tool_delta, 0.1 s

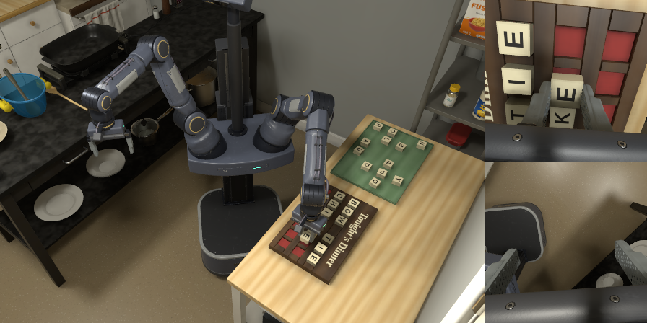R -466 1040 1061, 0 100 0, -99 0 -12, 110. L 203 1275 863, 0 100 0, -80 0 60, 33. Base. Camera 1338, -1 72 69, 100 2 0

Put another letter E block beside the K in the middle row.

R500500500 L501500503500500500491 B500500500
